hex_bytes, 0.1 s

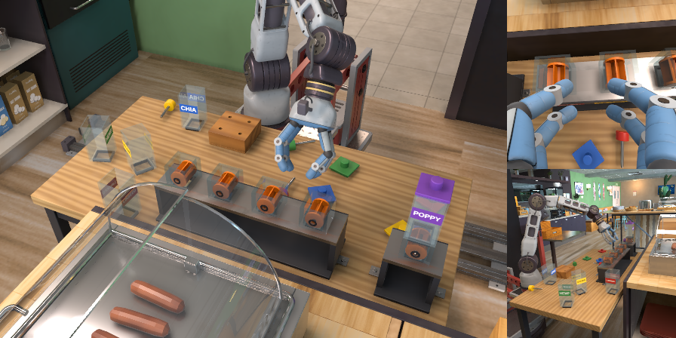R 87 685 796, -25 80 -54, -90 2 44, 39, tips 18 -29 146, 18 27 145, -18 26 145, -18 -27 145. Base. Camera 865, -1 65 76, 100 1 0

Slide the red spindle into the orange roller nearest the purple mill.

7598AD8147EC72B82CA32800800800800800800800800800800800800800800800
